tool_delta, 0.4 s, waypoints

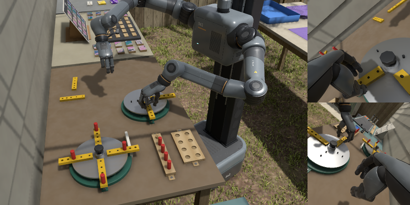R -227 701 1273, 0 100 0, 27 0 -96, 31, tips 17 23 123, 26 71 125, 6 71 124, -13 40 67. L -20 793 1089, -3 100 2, 96 2 26, 33, tips 16 -21 124, 26 -71 125, 6 -71 125, -13 -41 60. Base. Camera 871, 0 58 81, 100 0 0

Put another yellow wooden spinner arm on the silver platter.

R500500500500500500501t500500500i500500499m500500500r500501500 L520501422497497500499t500499500i500501500m500500500r500501505 B500500500
